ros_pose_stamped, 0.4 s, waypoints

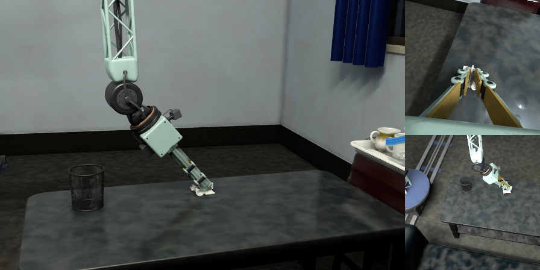R 967 73 29, 65 10 -76, 15 -99 0, 15. Camera 688 -1169 489, 21 95 -25, 98 -21 2
pose: {position: {x: 0.9666, y: 0.0734, z: 0.0291}, orientation: {x: -0.934, y: -0.072, z: -0.348, w: 0.026}}
gripper: {position: 0.0151}

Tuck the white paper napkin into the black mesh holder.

pose: {position: {x: 0.9656, y: 0.0736, z: 0.0271}, orientation: {x: -0.934, y: -0.072, z: -0.349, w: 0.026}}
gripper: {position: 0.0061}
